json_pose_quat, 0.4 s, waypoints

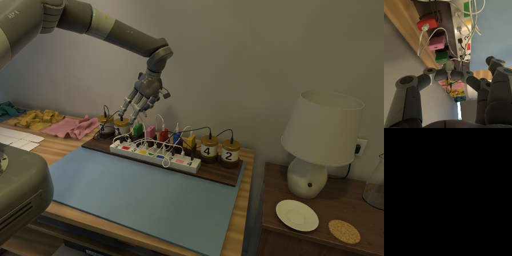R 758 106 225, 9 36 -93, -97 26 0, 5, tips 0 -13 158, 30 95 176, 0 15 160, -30 95 176. Base. Camera -74 -423 627, 84 30 -45, 36 -93 4
{"arm": {"position": [0.758, 0.106, 0.225], "rotation": [0.146, -0.599, 0.779, 0.116], "gripper": 0.005, "thumb": [0.000, -0.013, 0.158], "index": [0.030, 0.095, 0.176], "middle": [0.000, 0.015, 0.160], "ring": [-0.030, 0.095, 0.176]}, "base": [0.000, 0.000, 0.000]}

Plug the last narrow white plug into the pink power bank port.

{"arm": {"position": [0.790, 0.133, 0.184], "rotation": [0.156, -0.694, 0.697, 0.096], "gripper": 0.000, "thumb": [0.000, -0.005, 0.153], "middle": [0.000, 0.002, 0.153]}}
